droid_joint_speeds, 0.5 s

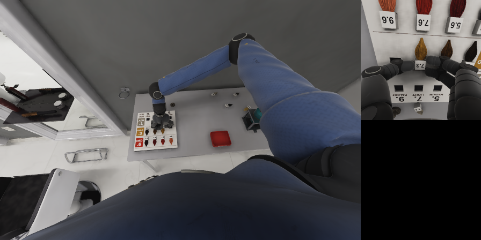R joints 81 16 -114 109 -64 -17 95, 568 56 841, 1 5 -100, 7 100 6, 23, tips 0 -25 158, 15 20 160, -15 20 160. Torso joints 861. Base. Head -9 59. Camera 125 -14 1661, 51 -8 -86, -15 -99 0

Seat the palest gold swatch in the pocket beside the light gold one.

[0.12, 0.12, 0.03, 0.15, -0.04, 0.07, 0.04, 0.73, 0.000, -0.012, 0.000, 0.000, 0.018, 0.000, 0.000, 0.018, 0.000, -0.001, 0.000, 0.000, 0.000, 0.00, 0.00]
